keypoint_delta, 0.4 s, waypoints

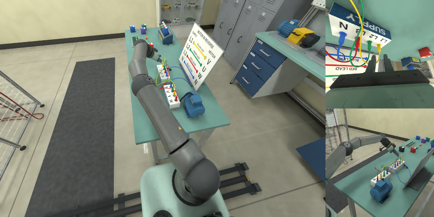R -30 529 850, 44 73 53, -77 0 64, 22. Camera 653, 0 80 60, 100 0 0

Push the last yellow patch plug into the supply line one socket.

R475424477484520481484520481
